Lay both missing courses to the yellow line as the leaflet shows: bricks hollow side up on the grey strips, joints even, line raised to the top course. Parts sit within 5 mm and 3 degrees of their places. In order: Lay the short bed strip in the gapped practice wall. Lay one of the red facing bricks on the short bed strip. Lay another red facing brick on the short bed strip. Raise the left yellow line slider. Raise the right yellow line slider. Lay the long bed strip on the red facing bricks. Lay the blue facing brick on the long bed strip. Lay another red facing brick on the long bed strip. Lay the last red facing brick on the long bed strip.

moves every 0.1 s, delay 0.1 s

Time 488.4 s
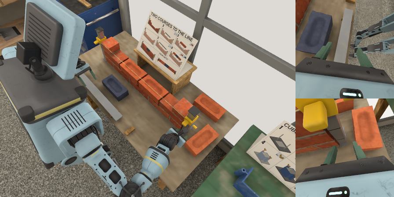C559 R553767345553570547566500425050e475718261 L394766444546571446424499435079e294723456

L498541503
L498548503
L498547503500500501500
L498539503500500501495
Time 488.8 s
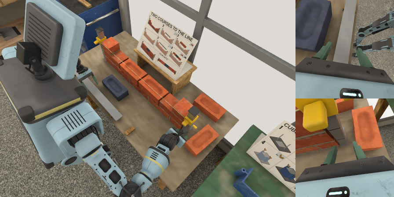C559 R553767345553570547566500425050e475718261 L393785445546571446424499435079e297730452

L498528503
L498517502
L499508501
hold
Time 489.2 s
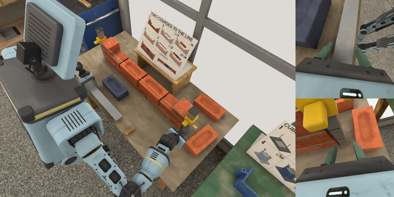C559 R553767345553570547566500425050e475718261 L392793446546571446424499435074e299733450

hold
L500499500500500500473
hold
hold
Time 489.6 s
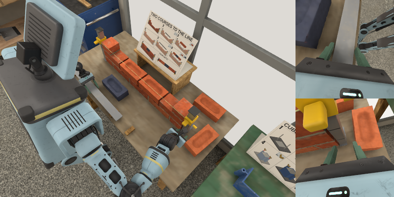C559 R553767345553570547566500425050e475718261 L392793446546571446424499435060e299733450

hold
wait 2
L501490500
L504480500e498495503
L515469499e505498507
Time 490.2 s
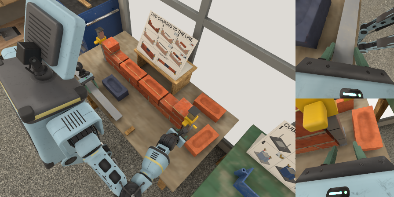C559 R553767345553570547566500425050e475718261 L393792446546571446424499435060e298733450

L528463497
L537461496
L541462496
L543465496
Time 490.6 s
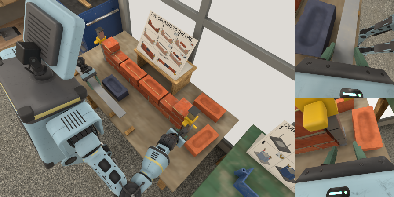C559 R553767345553570547566500424050e475718261 L403778445545571446424499435059e304733455

L543466496
L544466495
L544467495
L544468495
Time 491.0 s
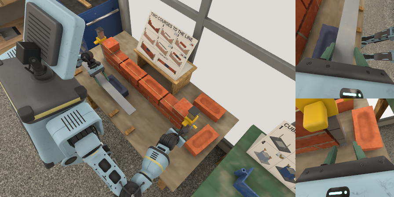C559 R553767345553570547566500424050e475718261 L421763443545571446424498435059e322738460

L545469496
L546471496
L546471495e553498503
L546473495
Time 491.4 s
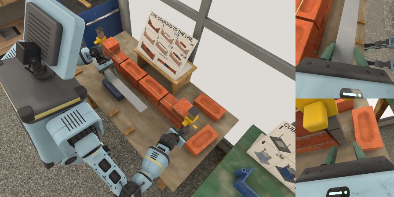C559 R553767345553570547566500424050e475718261 L440751441545571446424498435059e345738464

L547474495
L548476496
L546479496500499499500
L537484496
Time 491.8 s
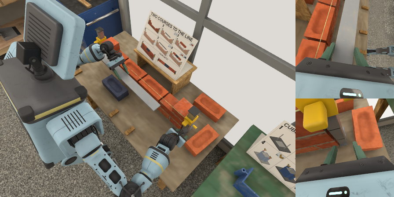C559 R553767345553570547566500424050e475718261 L461740439545571446424498435059e367734464

L525489497
L512495499
hold
L500500501
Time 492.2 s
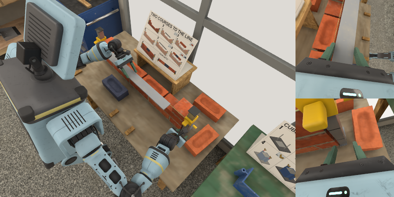C559 R554767345553570547566500424050e475718261 L473735437546571446425499434059e379729463

hold
L501500501
L506500506
L513500513
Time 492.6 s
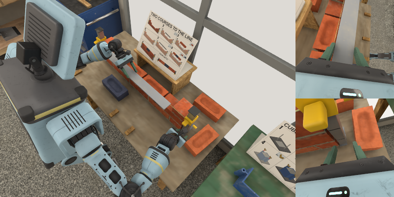C559 R553767345553570547566500425050e475718261 L474735438546571446425499434059e380729463

L523501522
L531503528500500500500
L533509530e528480495
L529517528
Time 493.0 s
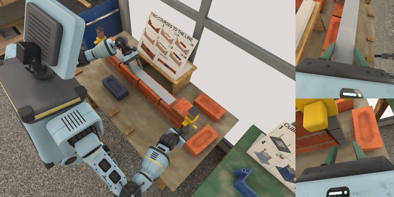C559 R553767345553570547566500424050e475718261 L484737447545570445424498435059e386723463

L520529519
L510536510
L503537503
L498533499
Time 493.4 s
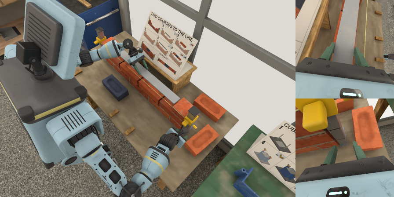C559 R553767345553570547566500424050e475718261 L491749454546570445425498434059e394719460

L496525497500500500500
L496517497
L498511498
L499509499
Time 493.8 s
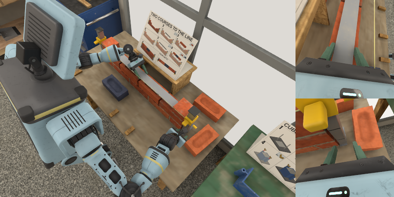C559 R553767345553570547566500425050e475718261 L490759453546570445425499434059e393723458

L499505500
hold
hold
L500500500500500500515
